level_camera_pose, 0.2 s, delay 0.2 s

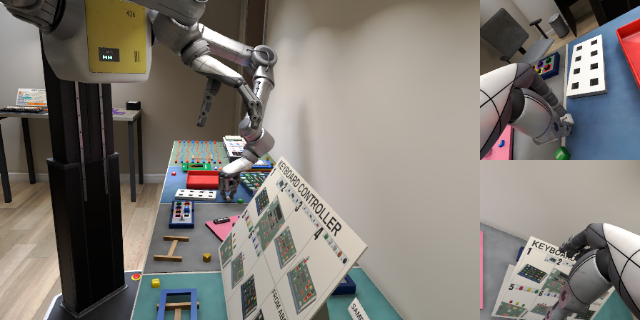R -20 125 728, 6 100 -1, 99 -6 -16, 104, tips 9 -10 133, 25 112 135, 7 113 135, -11 113 131. L -19 455 1087, -4 100 -3, 87 5 49, 3, tips 16 -36 135, 17 -62 136, 7 -47 75, -11 -44 66. Base. Camera 480, 2 28 96, 100 -6 0
R495531432506600499599494484104t500500500i500500500m500500500r500500500 L495614522496600497587505549003t500500500i500500500m500500500r500500500 B500500500

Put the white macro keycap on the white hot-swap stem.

L493604519495600497588505547000t501493498i501507498m500500498r500499499
